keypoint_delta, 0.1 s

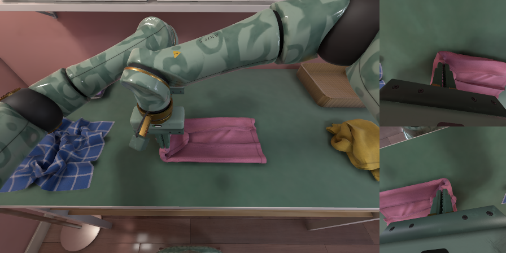R -67 364 229, 0 100 0, -100 0 1, 3. L -70 364 367, 0 100 -1, 100 0 0, 4. Base. Head 0 52. Camera 456, 0 78 62, 100 0 0

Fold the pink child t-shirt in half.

R502500500503500500494500500 L502500500503500500494500500 B500456499
